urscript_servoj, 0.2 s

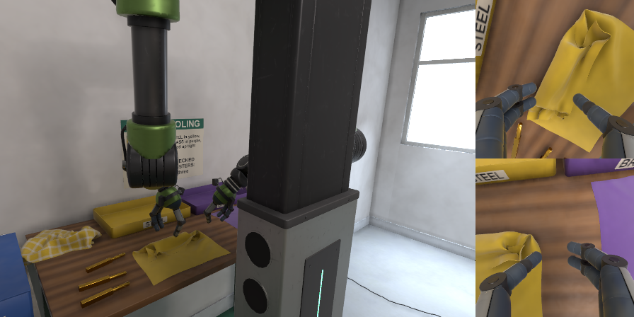R joints -1 -29 104 48 -59 61, 350 -146 909, 44 0 -90, 0 -100 0, 37, tips 0 -27 145, 12 26 147, -12 26 147. L joints -25 0 84 27 -107 48, 378 35 906, 10 0 -100, -93 -36 -9, 53, tips 0 36 145, 12 -35 146, -12 -34 147. Torso joints 839. Base. Camera -428 457 1344, 73 -66 -21, -66 -75 4
servoj([-0.0217, -0.5093, 1.8164, 0.8415, -1.0268, 1.0704]) # right
rq_move(181) # right
set_thumb([0.000, -0.027, 0.145]) # right
set_index([0.012, 0.026, 0.147]) # right
set_middle([-0.012, 0.026, 0.147]) # right
servoj([-0.4350, 0.0027, 1.4694, 0.4711, -1.8634, 0.8402]) # left
rq_move(148) # left
set_thumb([0.000, 0.036, 0.145]) # left
set_index([0.012, -0.035, 0.146]) # left
set_middle([-0.012, -0.034, 0.147]) # left
set_torso([0.839])
set_base([0.000, 0.000, 0.0000])

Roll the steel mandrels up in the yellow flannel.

servoj([0.0104, -0.5056, 1.8161, 0.8343, -1.0556, 1.0566]) # right
set_thumb([0.000, -0.028, 0.145]) # right
set_index([0.012, 0.026, 0.146]) # right
set_middle([-0.012, 0.027, 0.147]) # right
servoj([-0.4820, 0.0853, 1.3579, 0.4144, -1.9388, 0.6985]) # left
rq_move(147) # left
set_middle([-0.012, -0.035, 0.147]) # left
set_base([0.000, 0.000, -0.0001])
